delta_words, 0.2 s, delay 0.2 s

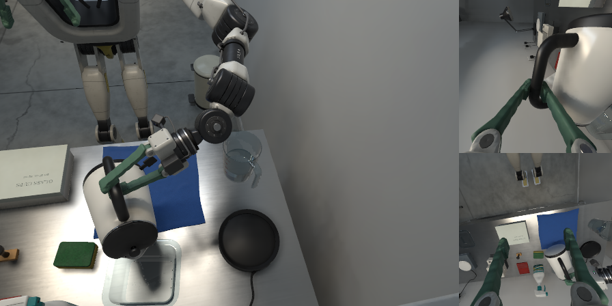R -389 389 603, 0 100 0, 98 0 18, 124. L -205 545 271, -82 25 -51, 32 95 -4, 14. Camera 1746, 6 82 56, 100 -7 0

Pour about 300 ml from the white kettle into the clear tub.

R left 1 away 1 L right 6 up 10 near 13 tipaway 5 tipleft 3 close 13
